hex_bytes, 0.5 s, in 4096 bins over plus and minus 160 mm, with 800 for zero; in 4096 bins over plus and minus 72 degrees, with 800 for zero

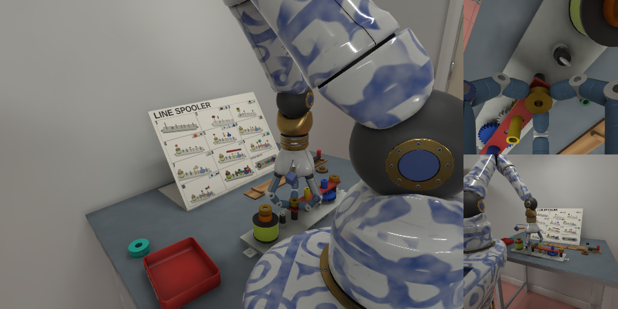R 122 336 532, 0 100 0, -69 0 72, 26, tips 0 -22 132, 17 10 131, -18 11 132. Base. Camera 1185, -3 35 94, 100 8 0

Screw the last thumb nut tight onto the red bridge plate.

7F77F67FB7FE805199D3280082580F7F27FF81B8097F3810800800800
